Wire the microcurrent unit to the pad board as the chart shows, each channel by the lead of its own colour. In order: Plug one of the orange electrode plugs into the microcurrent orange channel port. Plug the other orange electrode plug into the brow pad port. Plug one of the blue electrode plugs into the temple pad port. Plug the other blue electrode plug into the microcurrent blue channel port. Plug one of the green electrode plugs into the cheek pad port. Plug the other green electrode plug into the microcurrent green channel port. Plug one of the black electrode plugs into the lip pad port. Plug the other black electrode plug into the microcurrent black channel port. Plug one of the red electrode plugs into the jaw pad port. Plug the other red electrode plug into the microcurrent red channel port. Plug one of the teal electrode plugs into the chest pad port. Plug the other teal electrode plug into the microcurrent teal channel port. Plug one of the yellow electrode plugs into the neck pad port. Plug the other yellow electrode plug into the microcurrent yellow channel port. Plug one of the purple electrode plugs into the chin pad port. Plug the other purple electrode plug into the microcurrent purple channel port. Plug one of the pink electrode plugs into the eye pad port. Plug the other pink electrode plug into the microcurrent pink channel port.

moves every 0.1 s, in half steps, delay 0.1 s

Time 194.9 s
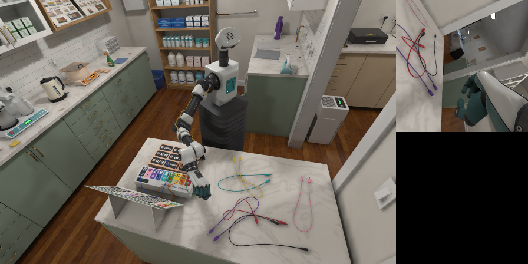C542 R496710355487580442575469441005t518532607i518562608m506543574r490540566l478540559e463697473

B548528512
B548527511
B546526511
B541524510
B536521509
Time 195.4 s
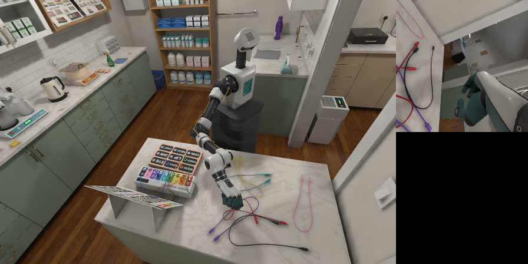C542 R527710344489581442577469444005t518532607i518562608m506543574r490540566l478540559e491697460

B530517507
B522512505
B512507503
B505503502
B506503502
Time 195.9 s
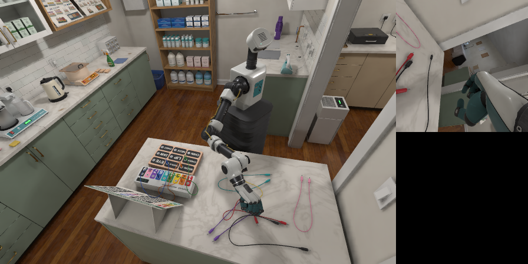C542 R540710339490580441578469445005t518532607i518562608m506543574r490540566l478540559e503696455

B514506503
B523510505
B531514507
B537517508
B543520509
